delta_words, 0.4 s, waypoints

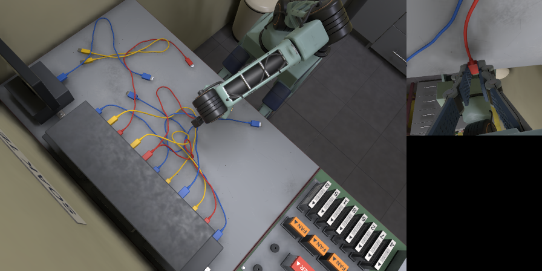R 173 913 449, 27 82 50, -88 0 48, 15. Base. Camera 1786, 11 94 32, 99 -12 0

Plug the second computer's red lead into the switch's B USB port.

R left 23 up 39 near 44 ccw 28 close 15 B500500500
